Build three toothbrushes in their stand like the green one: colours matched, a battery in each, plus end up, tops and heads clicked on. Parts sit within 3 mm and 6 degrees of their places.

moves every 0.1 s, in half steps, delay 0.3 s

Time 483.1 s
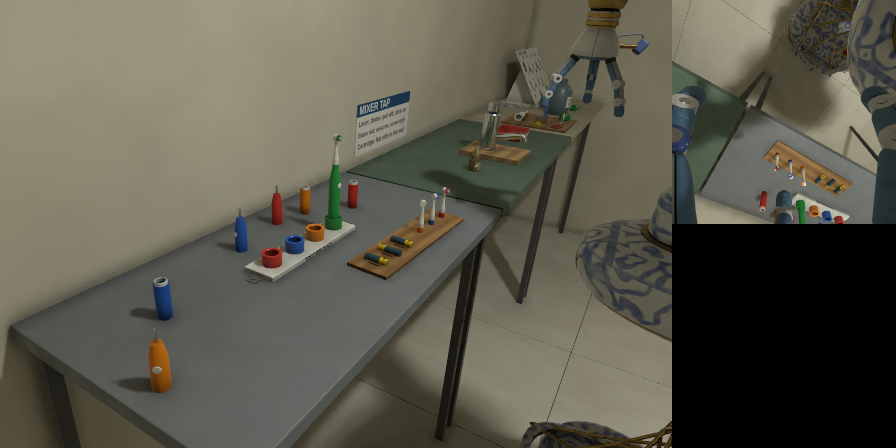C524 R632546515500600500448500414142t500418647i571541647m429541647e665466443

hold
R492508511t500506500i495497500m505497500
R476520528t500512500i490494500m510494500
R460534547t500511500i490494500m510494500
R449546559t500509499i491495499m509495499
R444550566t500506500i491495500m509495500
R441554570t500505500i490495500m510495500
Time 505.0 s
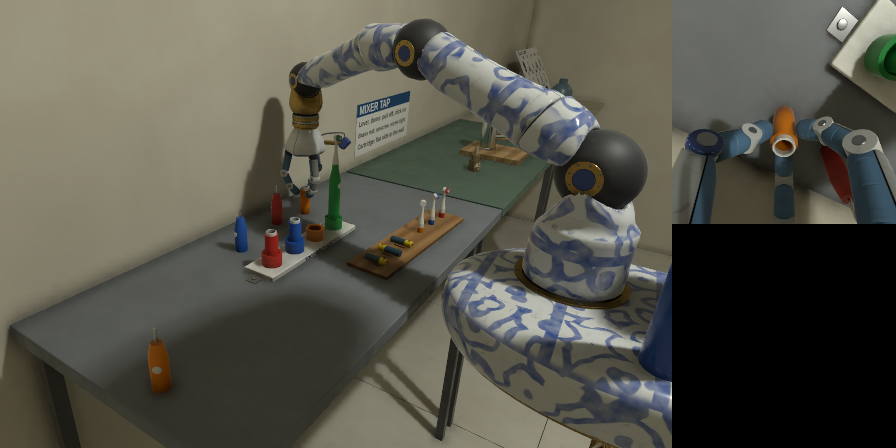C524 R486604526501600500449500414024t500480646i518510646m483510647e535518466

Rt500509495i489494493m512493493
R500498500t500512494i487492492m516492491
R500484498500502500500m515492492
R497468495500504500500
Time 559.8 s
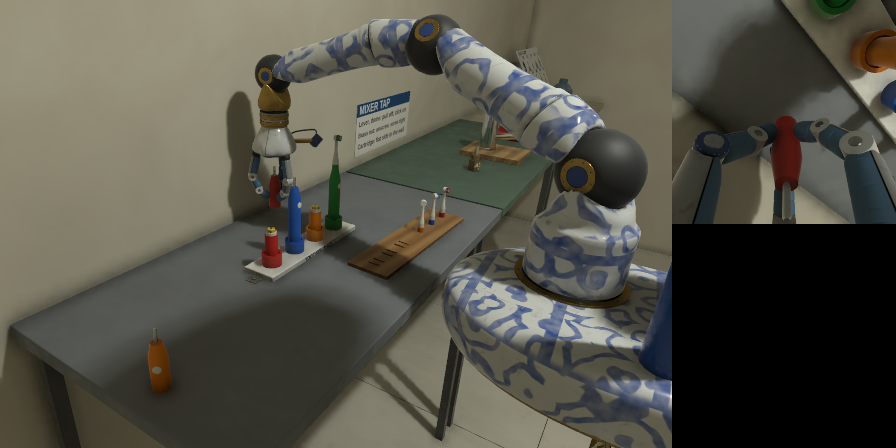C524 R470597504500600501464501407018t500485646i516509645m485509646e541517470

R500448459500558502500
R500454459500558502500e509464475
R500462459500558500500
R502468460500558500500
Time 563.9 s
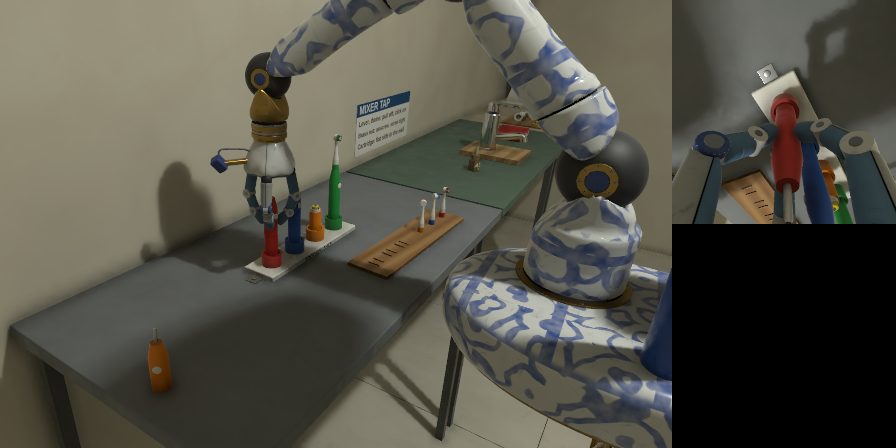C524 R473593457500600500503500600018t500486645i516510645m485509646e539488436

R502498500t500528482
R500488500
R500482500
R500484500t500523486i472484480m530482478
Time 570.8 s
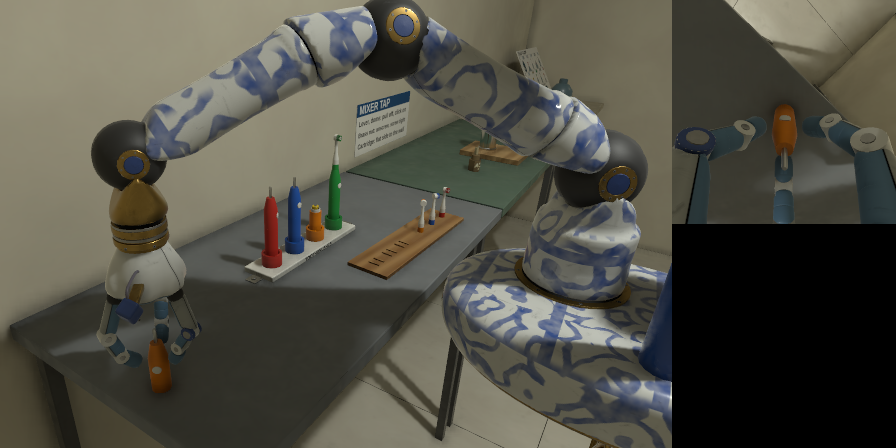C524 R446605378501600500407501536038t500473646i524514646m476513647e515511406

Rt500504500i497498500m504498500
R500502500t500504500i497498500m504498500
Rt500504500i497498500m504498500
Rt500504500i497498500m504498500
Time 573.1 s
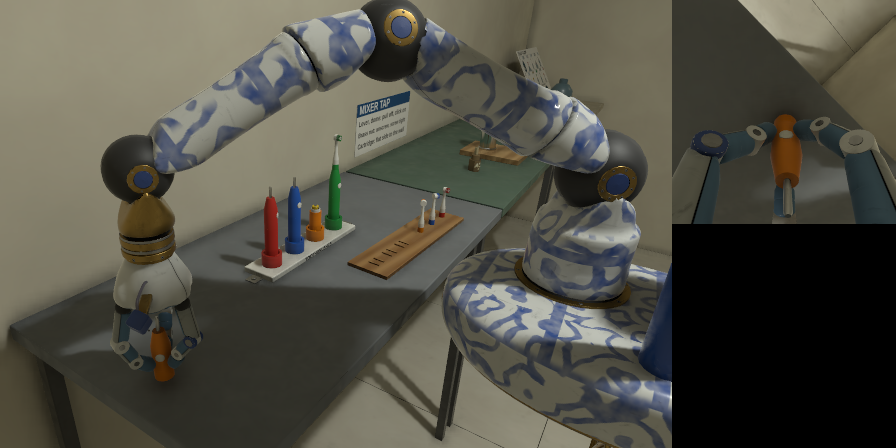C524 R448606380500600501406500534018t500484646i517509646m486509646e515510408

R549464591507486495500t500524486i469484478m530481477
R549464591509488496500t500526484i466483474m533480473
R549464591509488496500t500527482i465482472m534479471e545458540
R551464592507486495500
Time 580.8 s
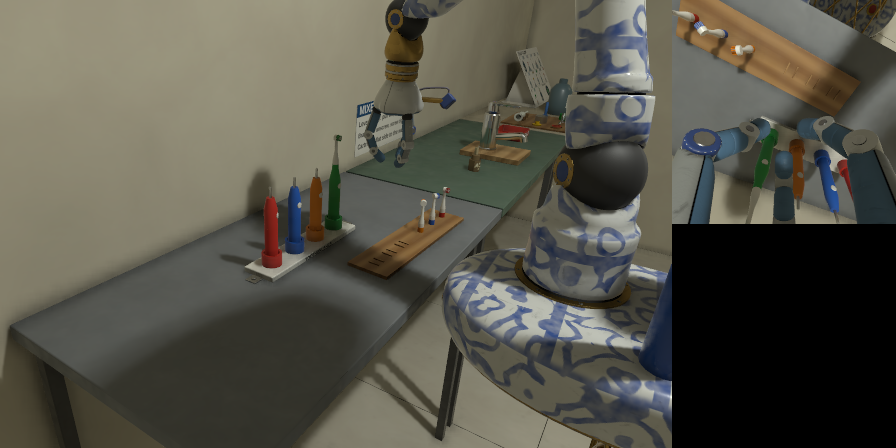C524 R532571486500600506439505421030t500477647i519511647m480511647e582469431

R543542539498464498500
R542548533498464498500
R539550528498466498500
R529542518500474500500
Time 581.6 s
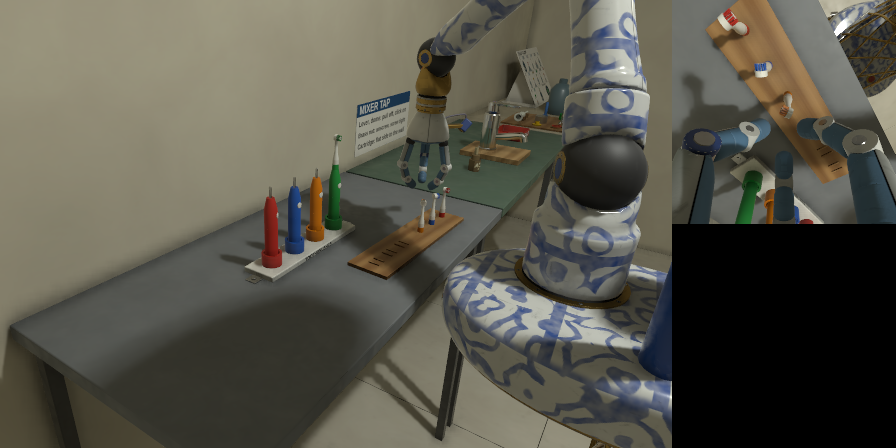C524 R550588501500600500486500401030t500477647i519511647m480511647e590476450

hold
R501510494500490500500
R504524489500482500500
R504536491500486500500
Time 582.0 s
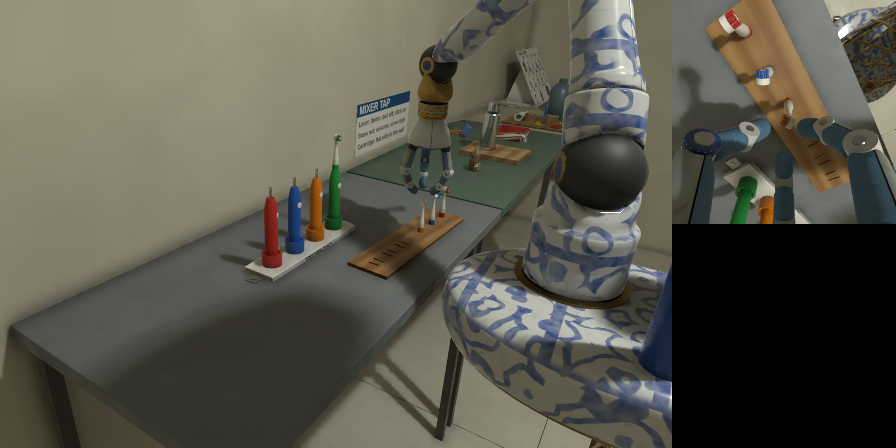C524 R551591501500600500490500401030t500477647i519511647m480511647e590477452

R503544496
R500550500
R500552500
R500548500
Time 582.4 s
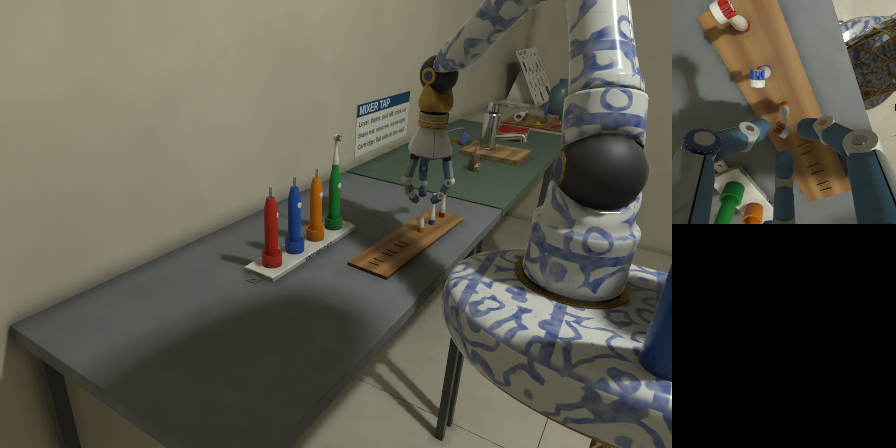C524 R551596500500600500499500400030t500477647i519511647m480511647e591479454

R500542500t500503500i497498500m503498500
R500530500t500505500i495497500m505497500
R500520500t500505500
R500510500t500505500i495497500m505497500
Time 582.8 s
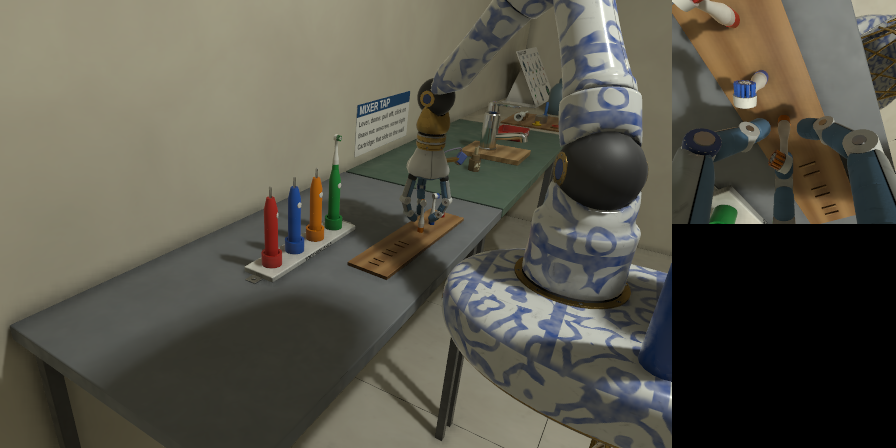C524 R551607500500600500499500400030t500477647i519511647m480511647e589483461

Rt500505500i495497500m505497500
Rt500505500i495497500m505497500
Rt500505500i495497500m505497500
Rt500505500i494497500m505497500
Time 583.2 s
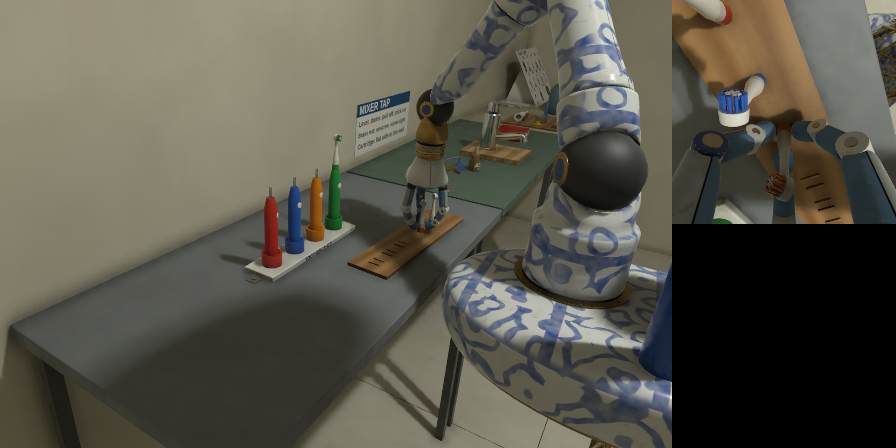C524 R551611500500600500499500400017t500483647i514508647m485508647e588485464

Rt500503499i496498498m504498498
Rt500505497i492495495m508495495
Rt500508495i488493492m512493492
R500498500t500509495i488493492
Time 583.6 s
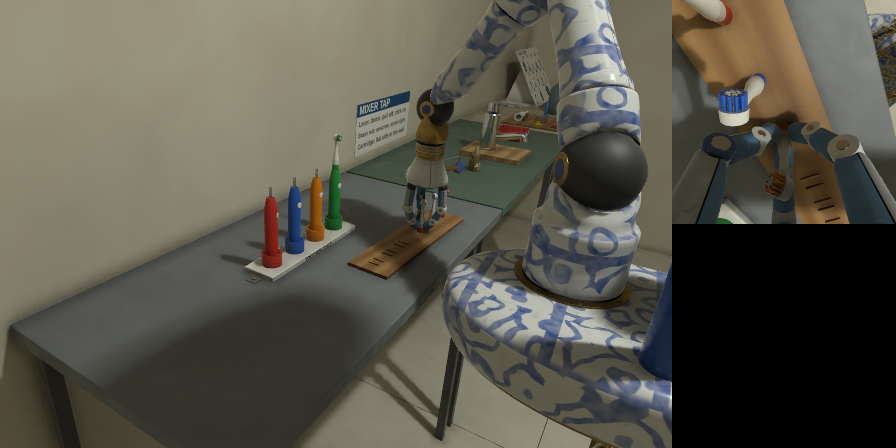C524 R551611500500600500499500400010t500487648i511506648m489506648e588485464

R500484500m511495493
R500468500500502500500i488494493
R498456500500510500500
R496448499500520500500t500508496
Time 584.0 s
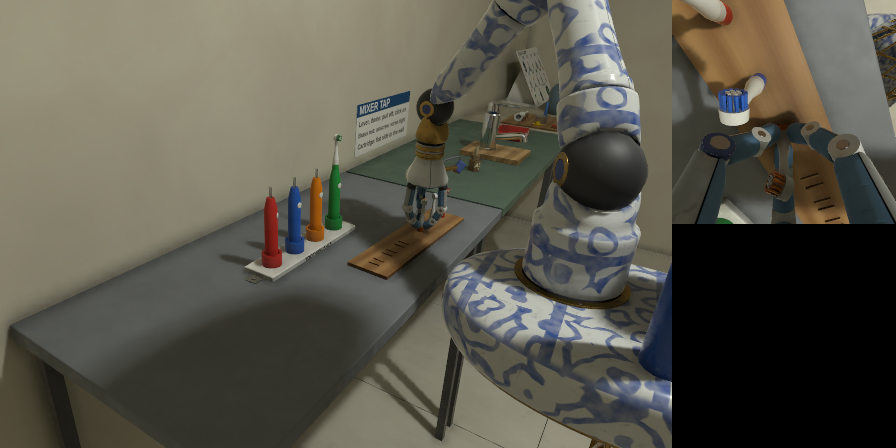C524 R551610500500600500499500400008t500488647i510505647m490505647e588485464

R490434498500534500500
R482422496500546500500
R469418494498552498500
R458420494498554498500
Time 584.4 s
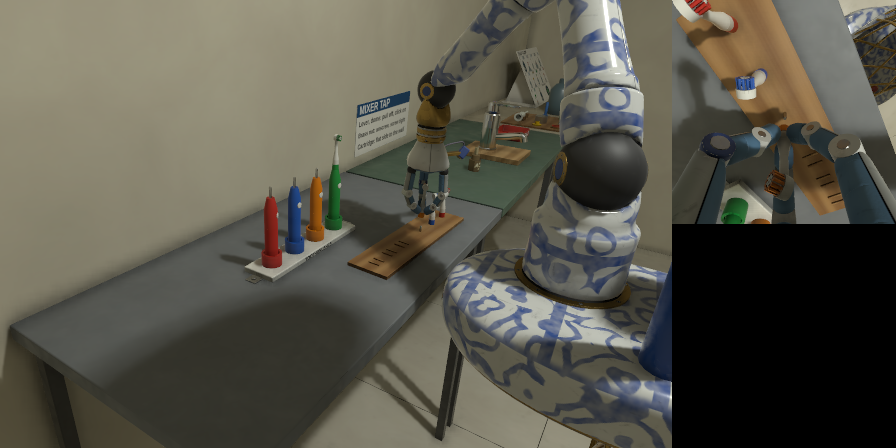C524 R551600500500600500488500401008t500488646i510505647m490506646e589481458

R449424492498556498500
R443426489498554498500
R435432487498554498500
R429434486500556500500
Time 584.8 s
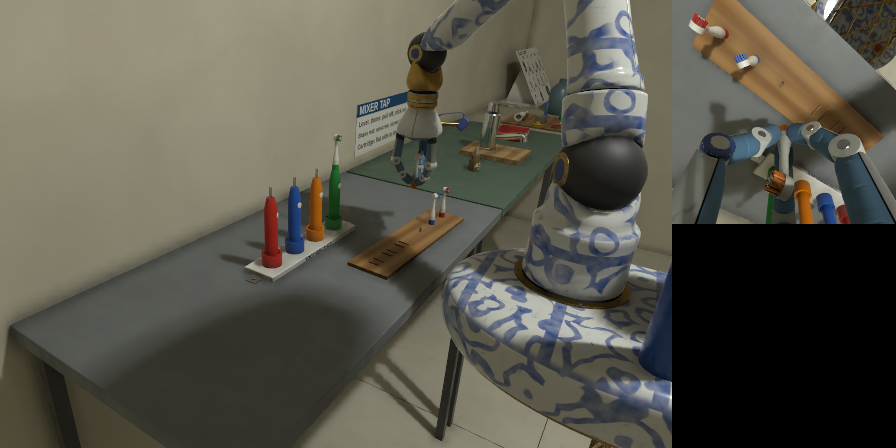C524 R544583499501600500451501413008t500488646i510505647m490506646e586475447

R427440485500556500500
R428444483498554500500
R428452481500554502500
R427460479500556502500
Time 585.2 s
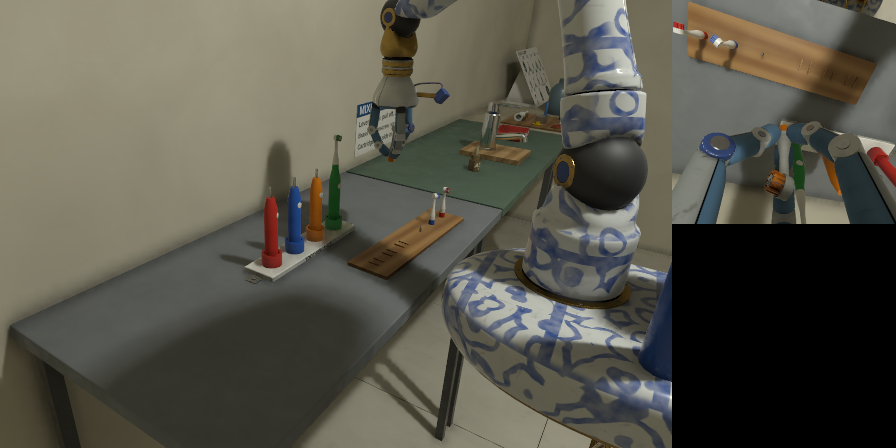C524 R529568496502600500420502440008t500488646i510505647m490506646e580473442

R425472477500556502500
R423486476502554502500m510495495
R423504476502554502500
R427518477502556502500
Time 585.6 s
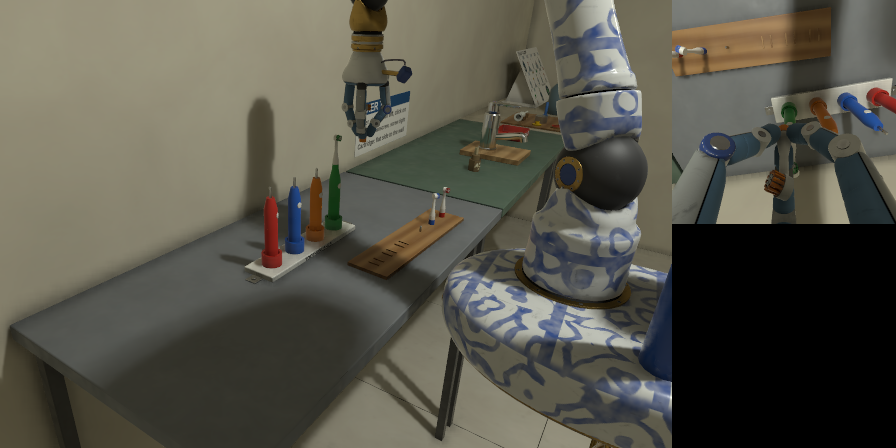C524 R514558492502600499403501476008t500488646i510505647m490506646e574474442

R440534482502556502500
R458540487502554502500
R475538493502544500500
R488530498500532500500e490508508
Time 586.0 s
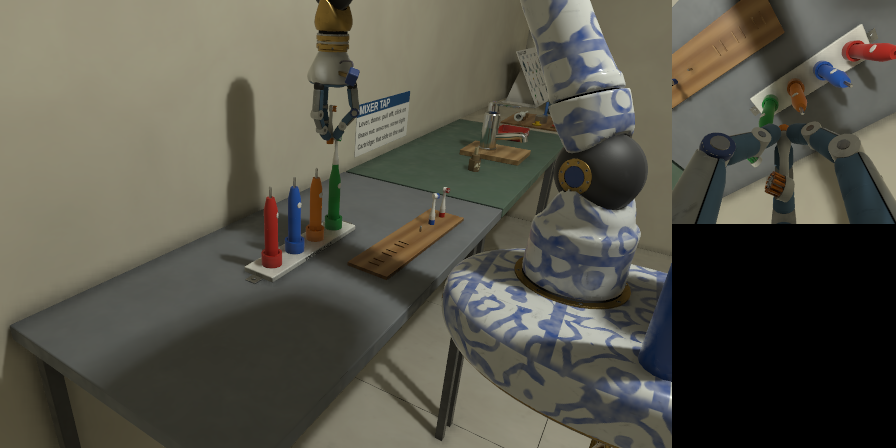C524 R498560487501600499401501517008t500488646i510505647m489506646e565478444

R498516500500518502500
hold
hold
R500500500
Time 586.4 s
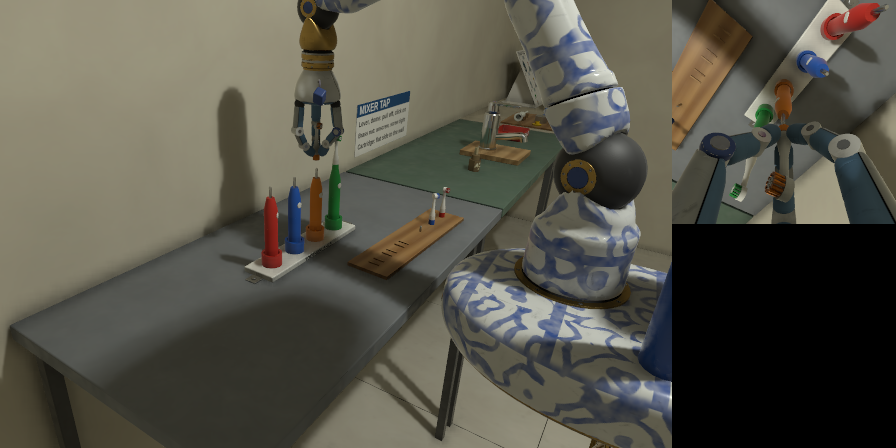C524 R493568486501600500411501545008t500488646i510505647m489506646e559480446

R500502500
R502510502496502499500
R502518502494504499500
R500522502
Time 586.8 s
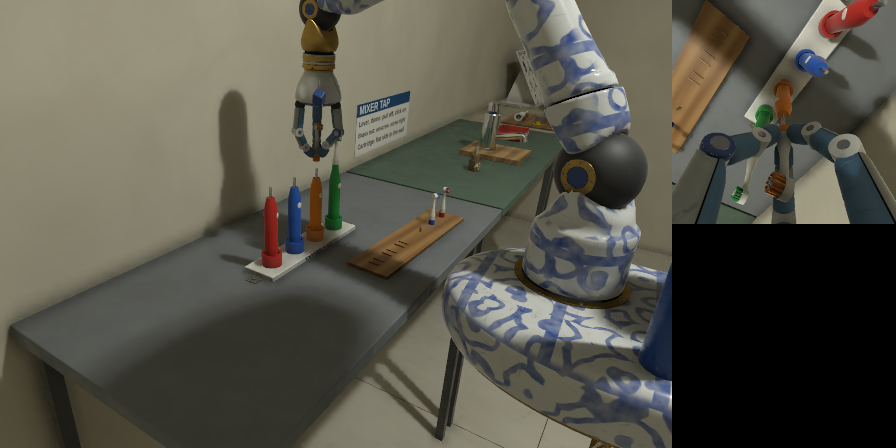C524 R493568486500600500411500546008t500488646i510505647m489506646e559480446

R500520500
R500520500
R500522500
R500522500
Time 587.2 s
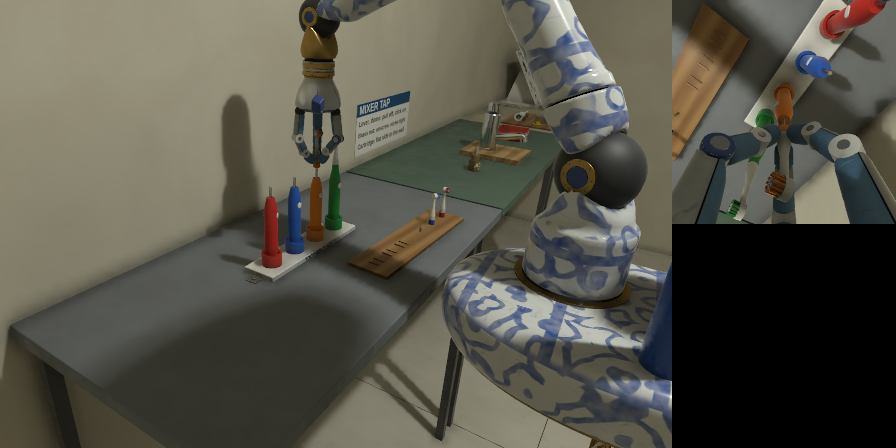C524 R493572486500600497412502547008t500488646i510505647m489506646e558482448

R500524500t500506497i491495495m508496496
Rt500502499i497498499m503499499
R502510500t500499500i501500500m499500500
R500520500502500498500t500499500i501501500m499501500
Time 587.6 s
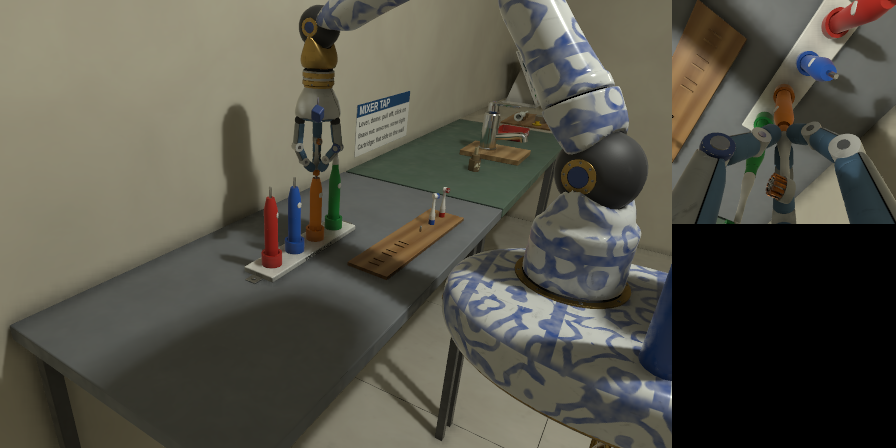C524 R493576486500600497412501547008t500488646i510505647m489506646e557483449

R500532500506500499500t500498500i502501500m498501500
R500538500t500498500i502501500m498501500
R502536500t500494500i505503500m495503500
R502534500t500491500i507505499m493504500
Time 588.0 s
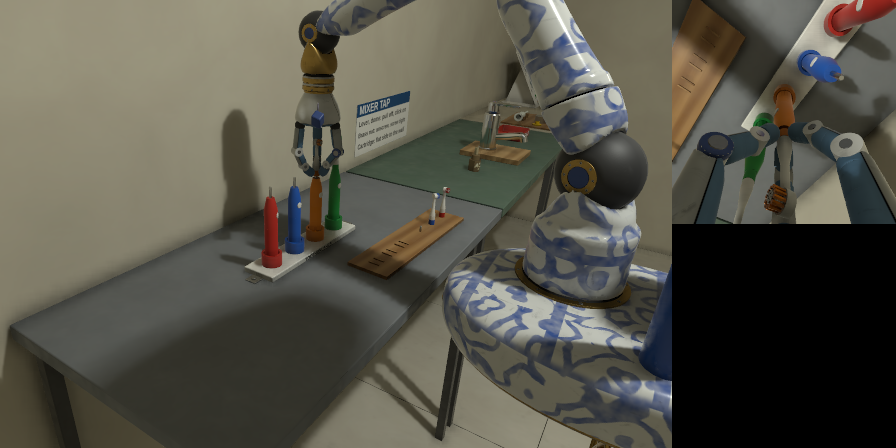C524 R493578486501600499412501547011t500487646i512506647m488507647e557483449

R500530500t500491500i507505499m493504500
R500528500t500495500m496503500
R500532500t500501500i501501500m499501500
R498526500i499499500m501499500
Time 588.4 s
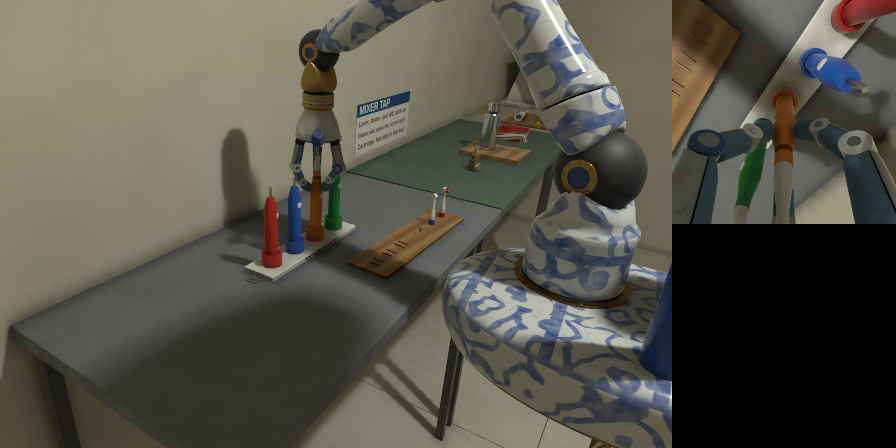C524 R493586486500600500412500547025t500479646i517510646m482510646e555485450

R500520500
R500498500m501499500
R500474500
R500460500
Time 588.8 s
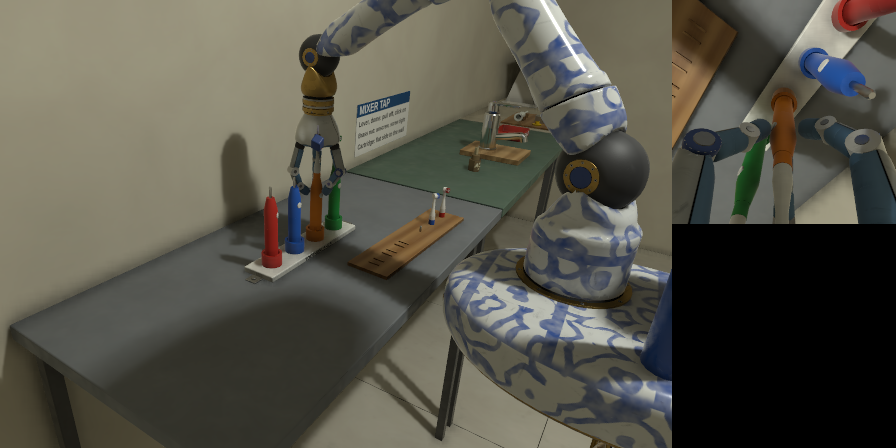C524 R493587486500600501412500547029t500478646i520511646m480511647e554485451

R500454500
R500462500
R500472500t500502500i499499500m502499500
R500482500t500504500i497498500m504498500
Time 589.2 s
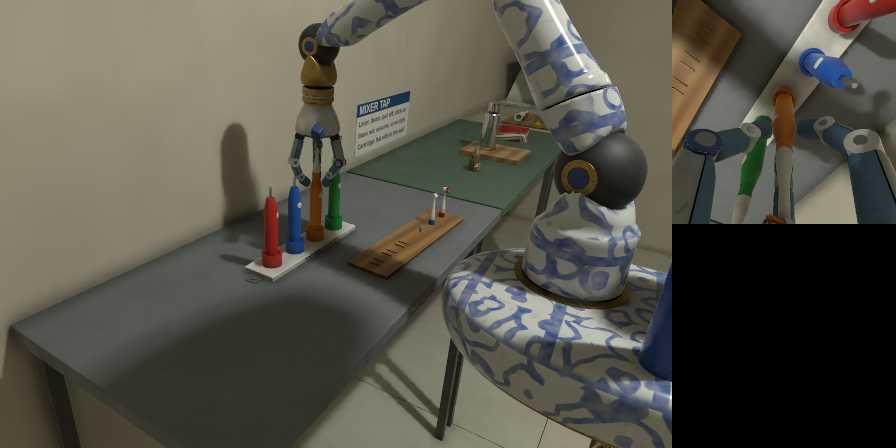C524 R493581486500600500412500547028t500479646i519511646m481511647e556484449

Rt500504500m504498500
R500496500t500504500i496498500m504498500
R500496500t500504500i496498500m504498500
Rt500504500m504498500
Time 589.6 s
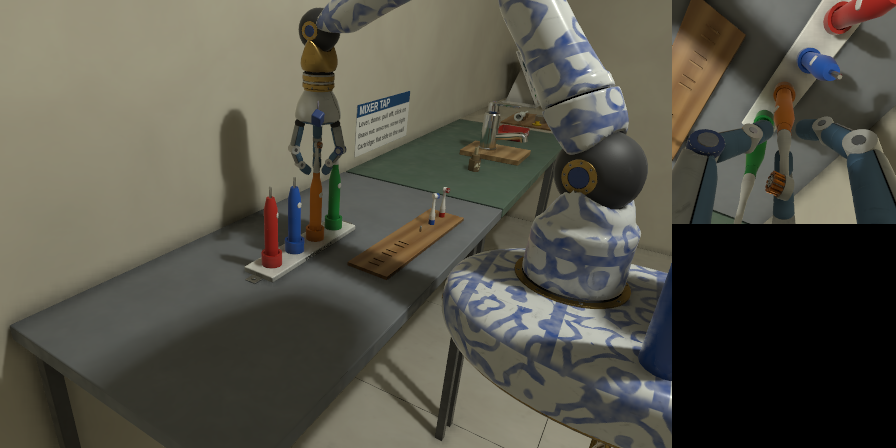C524 R493576486500600500412500547023t500481646i518510646m483509647e557482447

R500496500t500504500i496498500m504498500
R500490500t500504500i496498500m505498500
R500486500t500504500m505497500
R500490500t500505500i500501500m501499500
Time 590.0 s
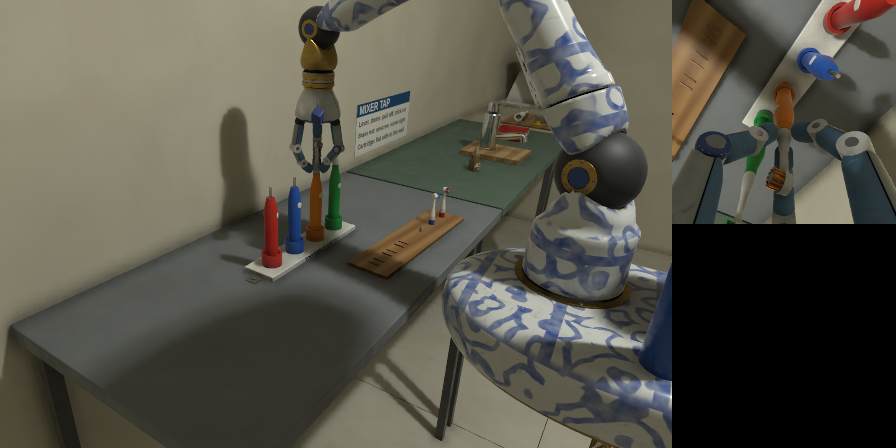C524 R493576486500600500412500547014t500486646i514508646m487507647e557482447

Rt500502499i496498498m504497497
Rt500505497i492495496m508495495
Rt500506496i489493494m511494493
Rm510495494
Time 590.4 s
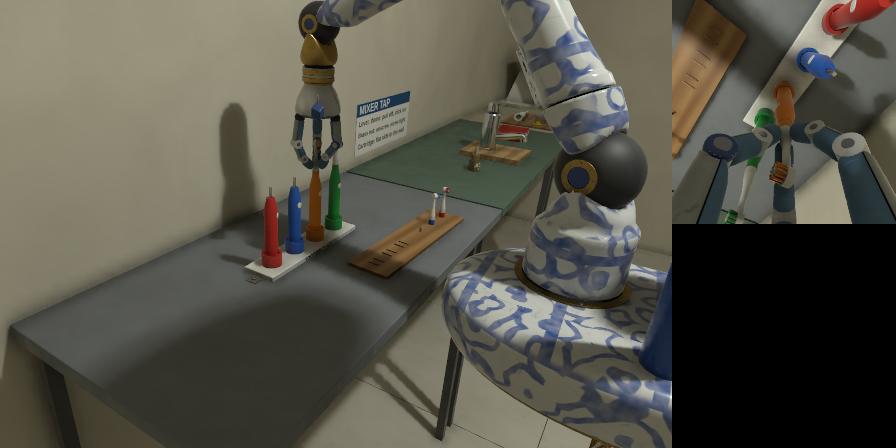C524 R493573486500600500412500547010t500489647i513508647m489507648e558482447

hold
R500500500500502500500i490495495
R500504500500508500500
R500508500500512500500t500505497i492496496m508496496
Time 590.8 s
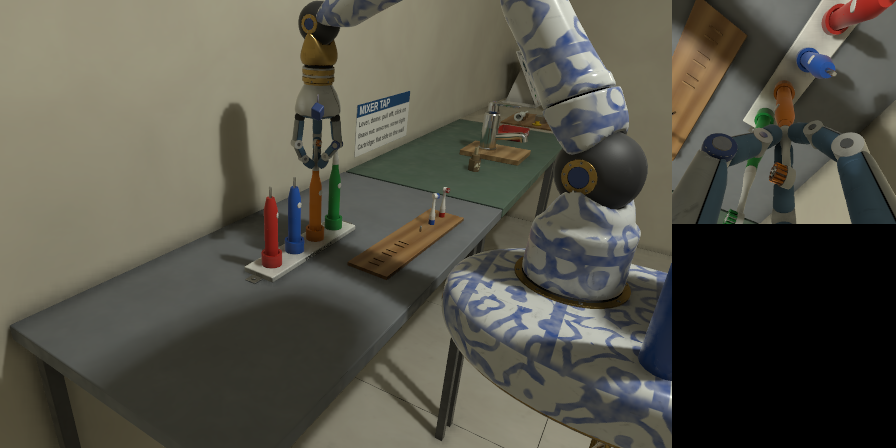C524 R493573486500600500412500547007t500489646i512506646m490505646e558482447

R500508500t500502499i497499499m503499499
R500504500t500499500i501500500m499500500
Rt500499500i501501500m499501500
Rt500498500i502501500m498501500
